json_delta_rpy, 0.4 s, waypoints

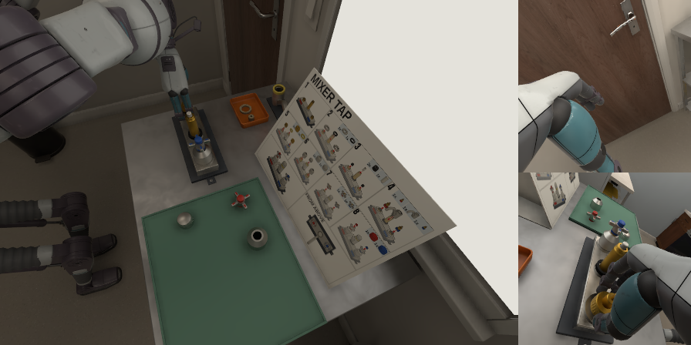R 728 -6 73, 1 0 -100, -25 -97 0, 30, tips 21 31 153, 34 82 155, 8 82 154. L 706 475 205, 0 0 -100, -100 0 0, 119, tips 22 14 152, 30 -130 154, 6 -130 154. Base. Camera 691 -611 618, 23 47 -85, 91 -41 2

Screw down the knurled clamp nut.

{"right": {"position": {"x": 0.2, "y": 1.1, "z": 1.5}, "rotation": {"roll": 0.1, "pitch": -0.1, "yaw": -5.1}, "grip": 0.13, "thumb": {"thumb_x": 2.2, "thumb_y": 19.8, "thumb_z": -5.1}, "index": {"index_x": -2.0, "index_y": -11.8, "index_z": -3.2}, "middle": {"middle_x": 0.0, "middle_y": -9.3, "middle_z": -3.8}}, "left": {"position": {"x": -0.4, "y": 0.0, "z": 0.1}}}
